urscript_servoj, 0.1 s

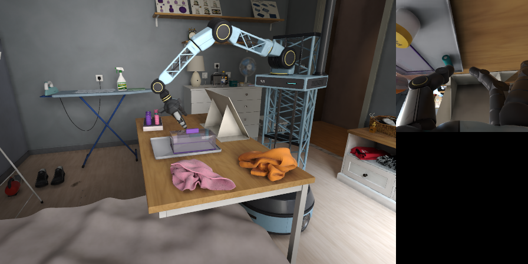R joints 14 68 -18 71 19 76 88, 683 -259 844, -45 26 -85, -55 -84 4, 34, tips 0 -30 176, 30 125 157, 0 27 178, -30 125 157. Torso joints 593. Base. Camera 1487 837 1223, -61 -73 -30, -77 64 0
servoj([0.2412, 1.1878, -0.3120, 1.2392, 0.3394, 1.3196, 1.5326])
rq_move(199)
set_thumb([0.000, -0.030, 0.176])
set_index([0.030, 0.125, 0.157])
set_middle([0.000, 0.027, 0.178])
set_ring([-0.030, 0.125, 0.157])
set_torso([0.593])
set_base([0.000, 0.000, 0.0000])

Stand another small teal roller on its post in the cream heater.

servoj([0.1903, 1.2181, -0.2903, 1.2334, 0.3089, 1.3575, 1.5135])
set_index([0.030, 0.124, 0.157])
set_ring([-0.030, 0.124, 0.158])
set_base([0.000, 0.000, 0.0001])
